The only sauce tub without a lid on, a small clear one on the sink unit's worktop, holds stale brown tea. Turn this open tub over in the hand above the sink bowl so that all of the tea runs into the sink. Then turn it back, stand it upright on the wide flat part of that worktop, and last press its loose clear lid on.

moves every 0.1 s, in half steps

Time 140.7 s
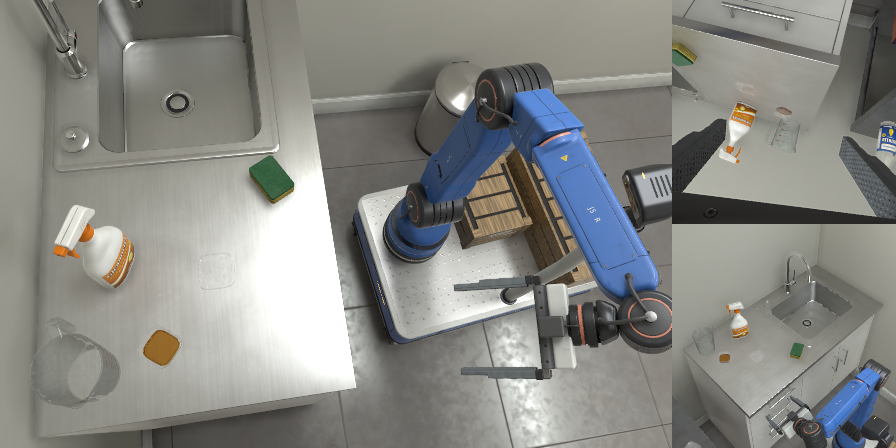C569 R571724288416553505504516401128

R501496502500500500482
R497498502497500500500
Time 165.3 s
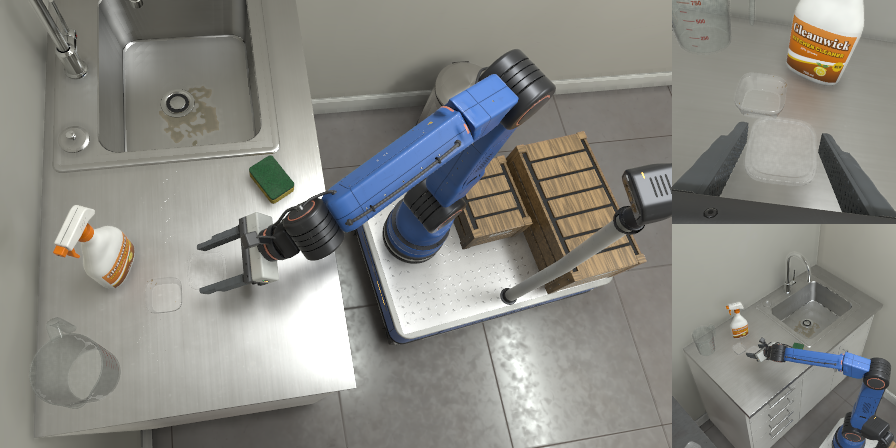C569 R454768325423563491488500599080

R453480471
R441490465
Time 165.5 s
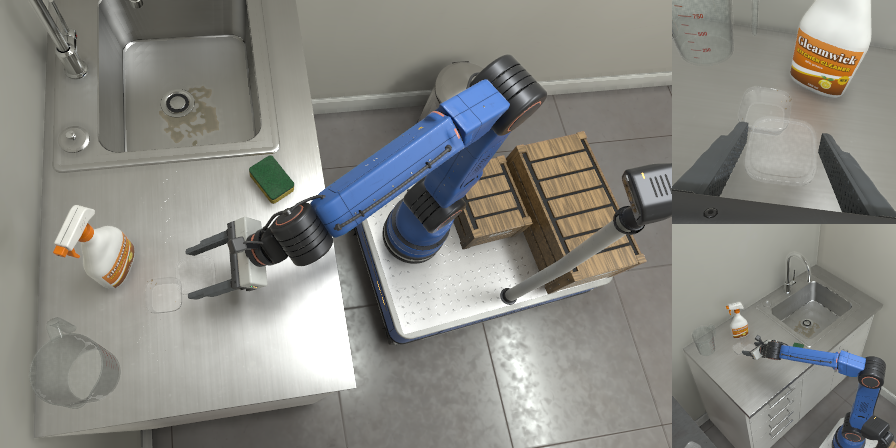C569 R448767322423563491488500599080

R435496464
R438500464
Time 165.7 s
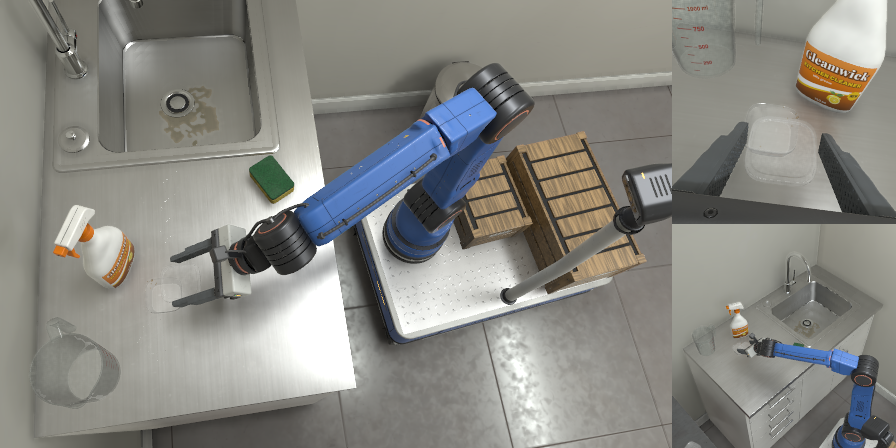C569 R441767318423563491488500599080

R449498469498498501500
R465496477
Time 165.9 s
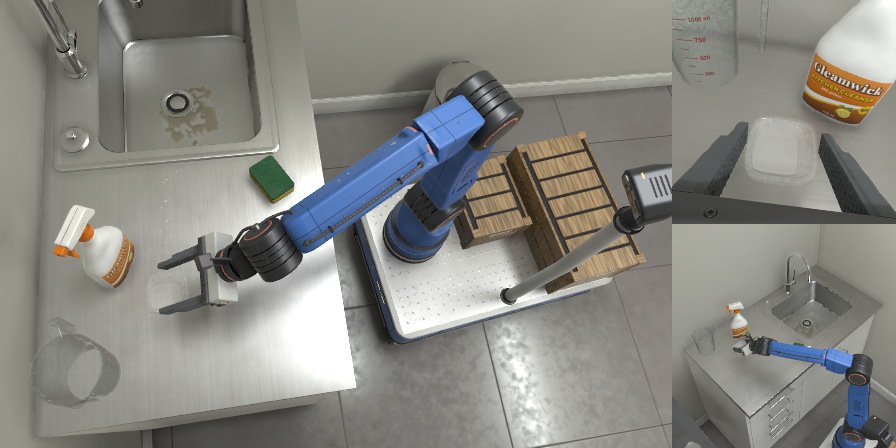C569 R436767315423563490487500599080

R479496488
R491496494
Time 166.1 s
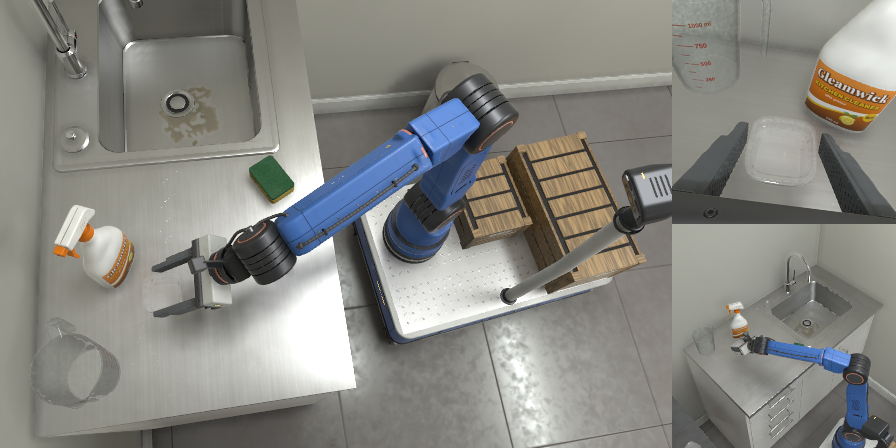C569 R434767314423563490487500599080

hold
R502496499501500502500
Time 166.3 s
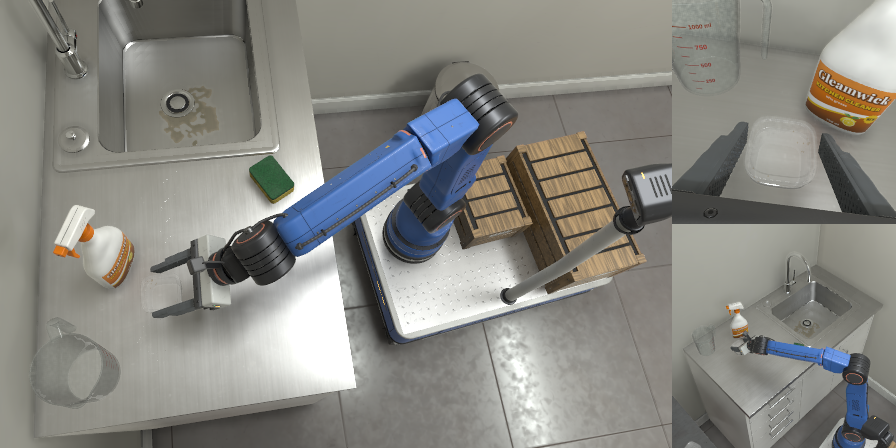C569 R433767314423563490487500599080

R503496500
hold
